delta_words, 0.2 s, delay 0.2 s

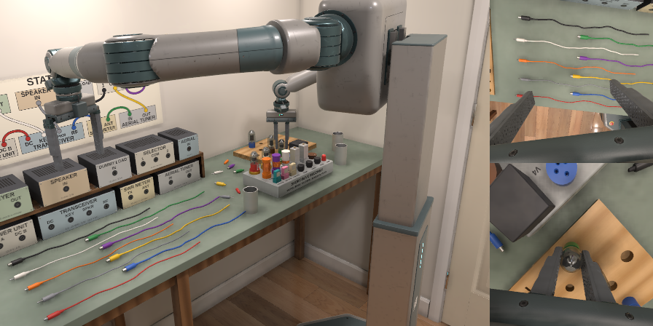R 141 691 1904, 0 100 0, -99 0 12, 32. L -467 435 1157, 0 100 0, 51 0 86, 128. Base. Camera 1577, -1 37 93, 100 3 0

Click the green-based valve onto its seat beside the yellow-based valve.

R left 5 up 63 near 31 cw 23 close 10 L right 0 tipaway 0
